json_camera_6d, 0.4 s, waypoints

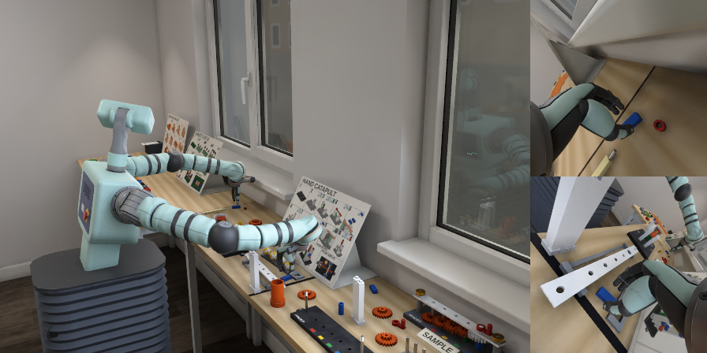R 70 318 1731, 3 96 27, -62 -20 76, 30, tips 12 18 104, 17 61 105, 3 61 106. L -136 116 2466, 3 96 27, 24 26 -94, 30, tips 12 -19 104, 18 -61 105, 3 -61 105. Base. Camera 816, -3 -96 -27
{"right": {"position": [0.070, 0.318, 1.731], "rotation": [-0.786, 0.192, -0.588, -0.617, -0.196, 0.762], "gripper": 0.030, "thumb": [0.012, 0.018, 0.104], "index": [0.017, 0.061, 0.105], "middle": [0.003, 0.061, 0.106]}, "left": {"position": [-0.136, 0.116, 2.466], "rotation": [0.971, -0.097, 0.218, 0.236, 0.257, -0.937], "gripper": 0.030, "thumb": [0.012, -0.019, 0.104], "index": [0.018, -0.061, 0.105], "middle": [0.003, -0.061, 0.105]}, "base": [0.000, 0.000, 0.000]}

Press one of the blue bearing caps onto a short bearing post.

{"right": {"position": [0.067, 0.339, 1.735], "rotation": [-0.795, 0.194, -0.575, -0.606, -0.197, 0.771], "gripper": 0.030, "thumb": [0.012, 0.018, 0.104], "index": [0.018, 0.061, 0.105], "middle": [0.003, 0.061, 0.106]}, "left": {"position": [-0.136, 0.116, 2.466], "rotation": [0.971, -0.097, 0.218, 0.236, 0.257, -0.937], "gripper": 0.030, "thumb": [0.012, -0.018, 0.104], "index": [0.018, -0.061, 0.105], "middle": [0.003, -0.061, 0.105]}, "base": [0.000, 0.000, 0.000]}
